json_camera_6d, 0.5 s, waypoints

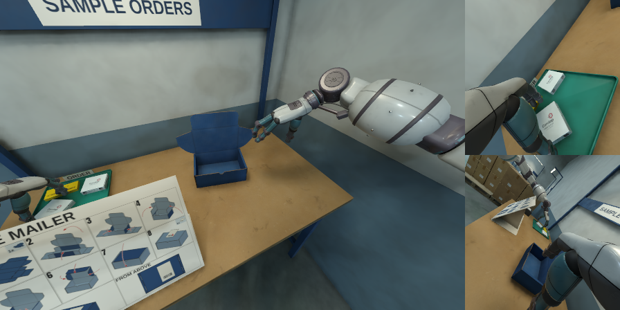R 160 -67 610, -25 63 73, -95 -3 -29, 119, tips 21 -14 152, 30 124 155, 6 131 154. L -693 186 581, -14 76 64, -3 64 -77, 102, tips 21 3 153, 30 -118 155, 6 -119 154. Base. Head 3 40. Camera 572, 0 -77 -64
{"right": {"position": [0.160, -0.067, 0.610], "rotation": [0.163, 0.775, -0.611, -0.955, -0.032, -0.295], "gripper": 0.119, "thumb": [0.021, -0.014, 0.152], "index": [0.030, 0.124, 0.155], "middle": [0.006, 0.131, 0.154]}, "left": {"position": [-0.693, 0.186, 0.581], "rotation": [0.990, 0.126, 0.069, -0.028, 0.642, -0.766], "gripper": 0.102, "thumb": [0.021, 0.003, 0.153], "index": [0.030, -0.118, 0.155], "middle": [0.006, -0.119, 0.154]}, "base": [0.000, 0.000, 0.000], "head": [0.051, 0.698]}

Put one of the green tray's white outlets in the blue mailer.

{"right": {"position": [0.161, -0.068, 0.610], "rotation": [0.161, 0.775, -0.611, -0.955, -0.033, -0.293], "gripper": 0.119, "thumb": [0.021, -0.014, 0.152], "index": [0.030, 0.129, 0.153], "middle": [0.006, 0.131, 0.154]}, "left": {"position": [-0.692, 0.208, 0.599], "rotation": [0.990, 0.122, 0.074, -0.022, 0.644, -0.764], "gripper": 0.102, "thumb": [0.021, 0.003, 0.153], "index": [0.030, -0.118, 0.155], "middle": [0.006, -0.120, 0.154]}, "base": [0.000, 0.000, 0.000], "head": [0.051, 0.698]}
